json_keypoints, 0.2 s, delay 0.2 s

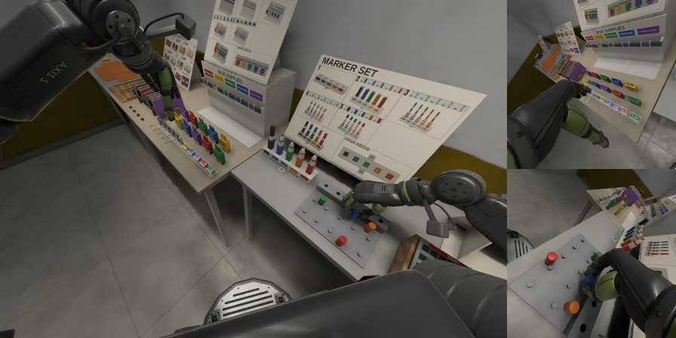R 262 -368 53, 0 0 -100, 71 71 0, 13, tips 15 32 124, 24 60 125, 7 60 125, -10 40 64, -21 39 58. L 555 98 300, 0 0 -100, -100 0 0, 96, tips 15 12 123, 21 -106 124, 4 -106 125, -13 -107 122, -28 -104 102. Base. Camera 97 -19 524, 64 -14 -75, -21 -98 0
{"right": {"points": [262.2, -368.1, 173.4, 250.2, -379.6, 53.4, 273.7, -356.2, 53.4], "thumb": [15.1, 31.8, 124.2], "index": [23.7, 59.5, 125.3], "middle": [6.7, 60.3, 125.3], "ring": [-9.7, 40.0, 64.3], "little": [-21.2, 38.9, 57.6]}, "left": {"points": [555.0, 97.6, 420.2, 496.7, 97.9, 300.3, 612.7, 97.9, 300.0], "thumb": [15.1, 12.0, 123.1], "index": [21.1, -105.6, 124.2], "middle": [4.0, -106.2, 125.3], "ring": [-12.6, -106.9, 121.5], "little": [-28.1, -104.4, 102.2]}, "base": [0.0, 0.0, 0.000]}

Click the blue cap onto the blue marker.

{"right": {"points": [307.0, -349.3, 251.7, 298.6, -355.0, 131.7, 315.2, -342.9, 131.7], "thumb": [16.1, 43.8, 121.0], "index": [22.8, 52.4, 123.2], "middle": [5.5, 53.8, 122.8], "ring": [-9.7, 40.0, 60.5], "little": [-20.0, 40.0, 54.1]}, "left": {"points": [554.7, 98.0, 420.5, 496.6, 98.2, 300.5, 612.6, 98.2, 300.4]}}
